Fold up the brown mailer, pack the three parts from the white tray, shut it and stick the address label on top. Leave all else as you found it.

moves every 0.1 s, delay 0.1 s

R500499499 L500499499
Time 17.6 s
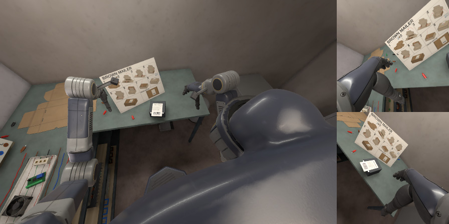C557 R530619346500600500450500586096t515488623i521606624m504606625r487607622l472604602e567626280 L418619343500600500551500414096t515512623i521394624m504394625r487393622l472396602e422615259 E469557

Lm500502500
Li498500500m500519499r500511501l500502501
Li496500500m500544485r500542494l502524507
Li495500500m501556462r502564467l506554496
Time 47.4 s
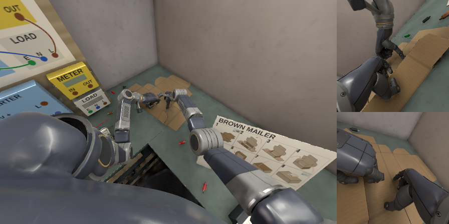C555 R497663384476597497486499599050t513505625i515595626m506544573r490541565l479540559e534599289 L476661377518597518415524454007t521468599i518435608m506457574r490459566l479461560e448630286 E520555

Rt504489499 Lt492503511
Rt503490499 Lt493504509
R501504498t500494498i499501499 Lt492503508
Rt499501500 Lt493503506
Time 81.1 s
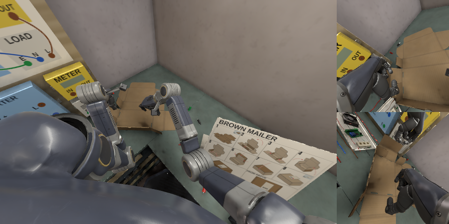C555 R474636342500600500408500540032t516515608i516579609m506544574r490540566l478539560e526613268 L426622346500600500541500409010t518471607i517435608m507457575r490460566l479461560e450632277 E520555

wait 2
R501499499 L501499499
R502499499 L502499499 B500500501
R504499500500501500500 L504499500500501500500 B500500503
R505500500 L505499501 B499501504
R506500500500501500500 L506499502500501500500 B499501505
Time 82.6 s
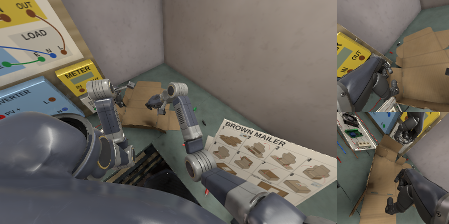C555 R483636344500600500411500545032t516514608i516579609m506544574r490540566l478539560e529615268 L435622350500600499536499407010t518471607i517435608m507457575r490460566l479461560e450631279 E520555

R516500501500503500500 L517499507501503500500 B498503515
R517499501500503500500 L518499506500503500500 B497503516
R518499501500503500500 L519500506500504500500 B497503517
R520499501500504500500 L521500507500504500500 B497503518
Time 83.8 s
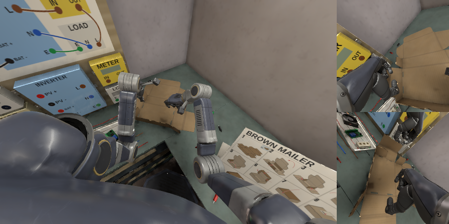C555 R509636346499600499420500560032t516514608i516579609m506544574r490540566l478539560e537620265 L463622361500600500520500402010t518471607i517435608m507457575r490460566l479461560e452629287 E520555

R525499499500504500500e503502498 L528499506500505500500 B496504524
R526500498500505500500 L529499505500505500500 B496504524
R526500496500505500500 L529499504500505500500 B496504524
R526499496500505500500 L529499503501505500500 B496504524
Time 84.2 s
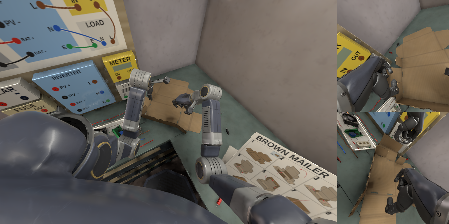C555 R520637346500600499425500566032t516514608i516579609m506544574r490540566l478539560e540621264 L476622364500600499512499401010t518471607i517435608m507457575r490460566l479461560e454628291 E520555

R526499496500505500500 L529499503501505500500 B496504524
R526499496500505500500 L529499503500504500500 B496504524
R526499496500505500500 L529499503500504499500 B496504524
R526499495500504500500 L529499502500505499500 B496504524
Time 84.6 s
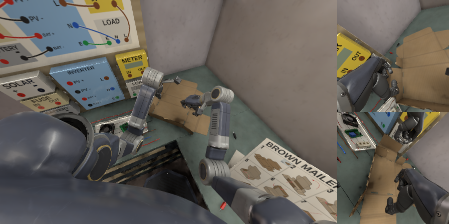C555 R532636344499600499430500571032t516514608i516579609m506544574r490540566l478539560e543622262 L489622366499600500505500400010t518471607i517435608m507457575r490460566l479461560e458626295 E520555

R525500494500504500500 L529499501500505500500 B496504524
R524500494500505499500 L529499500500505500500 B496504524
R524499493500505499500 L528499500501505500500 B496504523
R524499493500505500500 L527499500501505500500 B496504523
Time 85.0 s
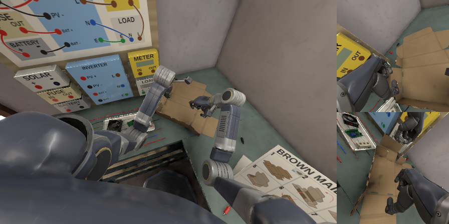C555 R543637342500600499435500576032t516514608i516579609m506544574r490540566l478539560e545624261 L502622367500600499497499400010t518471607i517435608m507457575r490460566l479461560e462623299 E520555

R523500493500504500500 L527500499500504500500 B496504523
R522500493500504500500 L527500499500504499500 B496504522
R522499493500504500500 L526499498500504499500 B497504521
R521499492500504500500 L525499497500504500500e507493508 B497504521
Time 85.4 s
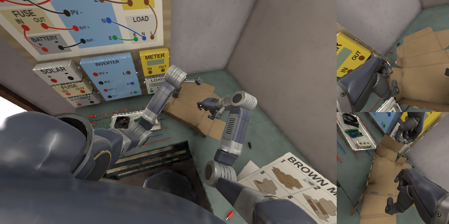C555 R553636339500600500441500581032t516514608i516579609m506544574r490540566l478539560e548624260 L514622367500600500490500400010t518471607i517435608m507457575r490460566l479461560e466621301 E520555

R520499492500504500500 L524499498500504500500 B497504520
R519499492500504500500 L522499498500504500500 B496503519
R518500492500504500500 L522499497501504500500 B497503519
R517500492500503500500 L522499496501504499500 B497503518
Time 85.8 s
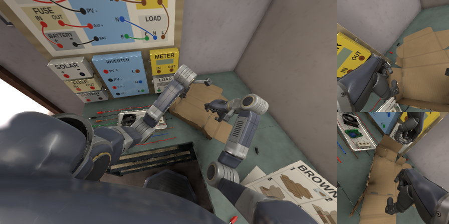C555 R562636336499600500446500584032t516514608i516579609m506544574r490540566l478539560e550625258 L525622366499600499484499401010t518471607i517435608m507457575r490460566l479461560e470618304 E520555

R517499493500503500500e501500501 L520499497500504499500 B497503517
R516499493500503500500e500500501 L518500497500503500500 B497503516
R514499493500503499500 L517499496500503500500 B498503515
R513500493500503499500 L516499496500503500500 B498502514
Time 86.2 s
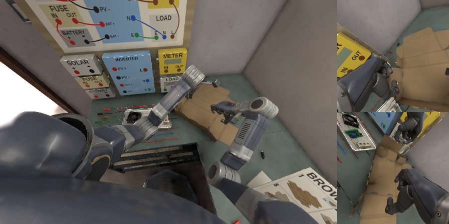C555 R570636333499600500450500587032t516514608i516579609m506544574r490540566l478539560e551625258 L534622365500600500479500402010t518471607i517435608m507457575r490460566l479461560e473616306 E520555

R512500494500503500500 L515500497500502500500 B498502513
R511499494 L514499497500502500500 B498502512
R510499494500502500500 L512499497500502500500 B498502510
R508499495500502500500 L510499497500502499500 B498502509
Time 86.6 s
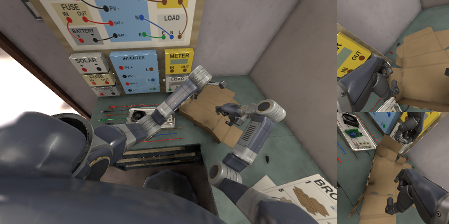C555 R575637331499600500454500589032t516514608i516579609m506544574r490540566l478539560e552626258 L541622364499600500475499403010t518471607i517435608m507457575r490460566l479461560e477614307 E520555

R507499495500502500500 L509499497501502499500 B498502508
R506499496 L507499498 B499501508
R505500497500501500500 L506499498500501500500 B499501506
R504500497500501500500 L505500498 B499501505
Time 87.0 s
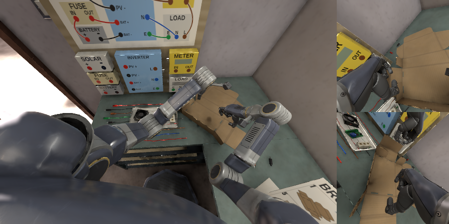C555 R579636329499600500456500590032t516514608i516579609m506544574r490540566l478539560e553626258 L545622363500600500473500404010t518471607i517435608m507457575r490460566l479461560e479613307 E520555

R503500497 L503500498500501500500 B500500503
L501499498 B500500502
hold
L500500499
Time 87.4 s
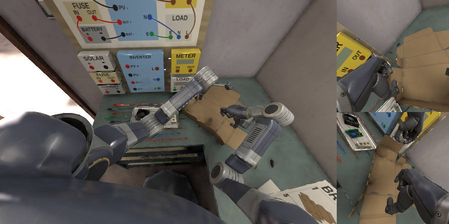C555 R581636328499600500457500590032t516514608i516579609m506544574r490540566l478539560e553626257 L547622363500600500471500404010t518471607i517435608m507457575r490460566l479461560e480613307 E520555

R499499499
hold
hold
R496501494501508500500 L501500499500508500500t499507500i499493500
R493502489501515500500 L502502498499516500500t498514503i498484503
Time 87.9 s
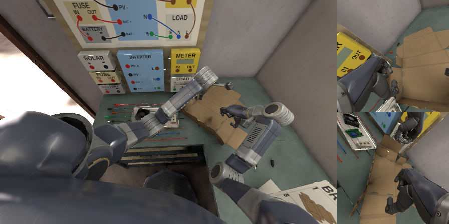C555 R580637328499600500459500591032t516514608i516579609m506544574r490540566l478539560e552627255 L547622362500600500470500405010t518471607i517435608m507457575r490460566l479461560e479613307 E520555

R492501487502517500500 L501502497499518499500t497517510i498478515
R493501488502517500500 L502502497499518499500t498519516i498480517
R493502488502518500500 L502502498499518499500t502514514
R493502488502518500500 L503502499500518499500t501508508
